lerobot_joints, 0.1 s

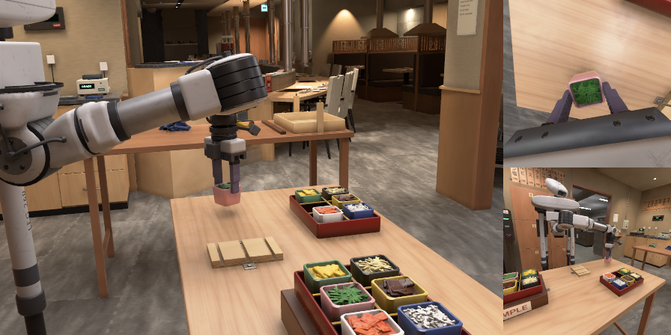R joints 2 106 -95 107 -77 81 62, 537 380 73, 0 0 -100, 66 -75 0, 56. Torso joints 624. Base. Camera 631 -796 405, -3 97 -24, 100 2 -3
{"j1.pos": 1.6, "j2.pos": 105.6, "j3.pos": -95.3, "j4.pos": 107.4, "j5.pos": -76.7, "j6.pos": 80.6, "j7.pos": 62.5, "grip.pos": 50, "t1.pos": 623.7, "forward.pos": 0.0, "left.pos": 0.0, "turn_left.pos": 0.0}

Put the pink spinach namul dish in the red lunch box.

{"j1.pos": 4.4, "j2.pos": 107.7, "j3.pos": -92.8, "j4.pos": 103.3, "j5.pos": -73.5, "j6.pos": 83.5, "j7.pos": 62.0, "grip.pos": 47, "t1.pos": 623.1, "forward.pos": -0.1, "left.pos": -0.1, "turn_left.pos": 0.0}
